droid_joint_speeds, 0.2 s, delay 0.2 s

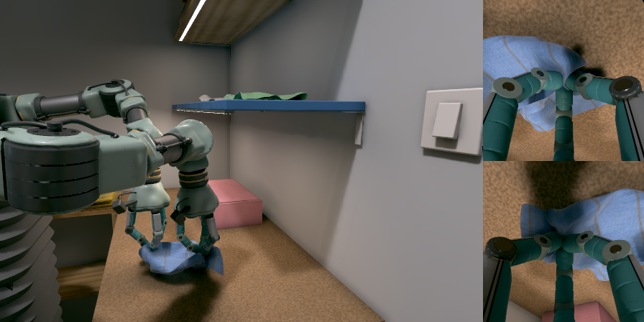R joints 83 35 -84 89 -132 104 83, 570 -186 81, 10 5 -99, -47 88 0, 0, tips 0 -10 143, 5 4 143, -5 4 143. L joints 102 -5 -115 83 -95 74 -129, 467 -112 70, 1 -6 -100, -98 20 -3, 2, tips 0 10 143, 8 -4 143, -8 -4 143. Torso joints 309. Base. Camera 458 -804 385, 31 94 -17, 95 -31 1

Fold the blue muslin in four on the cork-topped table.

[0.12, 0.09, 0.06, 0.23, 0.00, 0.02, 0.01, 0.92, 0.000, 0.000, 0.000, 0.000, 0.000, 0.000, 0.000, 0.000, 0.000, 0.09, 0.01, 0.11, 0.13, 0.00, -0.01, 0.32, 0.94, 0.000, 0.000, 0.000, 0.000, 0.000, 0.000, 0.000, 0.000, 0.000, 0.000, 0.000, 0.000, 0.00]
